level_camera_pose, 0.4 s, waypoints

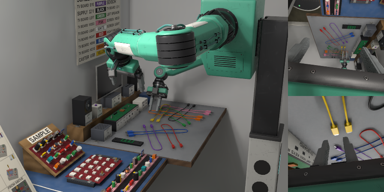R 64 739 2209, -19 87 -46, 93 0 -37, 30. L -56 413 1522, 16 86 48, -88 -9 46, 110. Base. Camera 803, 0 29 96, 100 -1 0
R516685802481587454593500463030 L486603630516586548412491546110 B500500500

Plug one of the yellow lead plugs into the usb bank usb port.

R514695800483587453594500466026
